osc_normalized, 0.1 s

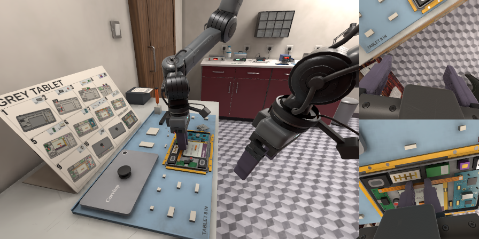R 283 19 34, -10 3 -100, -14 -99 -1, 19. L 110 214 138, 18 -21 -96, -77 -64 0, 94. Base. Camera 254 511 395, 7 -88 -47, -100 -8 -1

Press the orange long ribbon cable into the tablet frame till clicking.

[0.002, -0.002, -0.002, 0.000, 0.000, 0.000, 0.71, 0.000, 0.000, 0.000, 0.000, 0.000, 0.000, -0.99, 0.000, 0.000, 0.000]
